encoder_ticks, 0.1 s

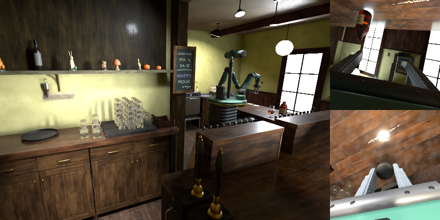R joints -7 40 9 61 -6 80 -145, 589 -85 288, 0 -1 -100, -34 -94 1, 42. L joints -42 10 -7 142 0 -41 1, 481 -95 310, 77 -54 -34, 58 82 0, 110. Torso joints 906. Base. Camera -2202 -1834 732, 50 83 -24, 85 -52 1
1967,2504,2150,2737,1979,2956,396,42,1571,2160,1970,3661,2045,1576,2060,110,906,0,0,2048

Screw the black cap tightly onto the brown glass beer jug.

1966,2502,2150,2739,1979,2955,397,31,1571,2157,1970,3663,2044,1575,2060,110,906,-2,-62,2041
